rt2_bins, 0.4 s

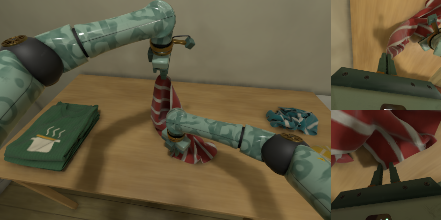R 458 16 828, 0 0 -100, -56 -83 0, 19. L 611 84 1112, 31 1 -95, -95 0 -31, 2. Base. Head 8 45. Camera 136 11 1408, 70 10 -71, 14 -99 0

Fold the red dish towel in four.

0 124 122 131 129 128 128 171 128 128 128 128 128 128 248 128 128 128 128 128
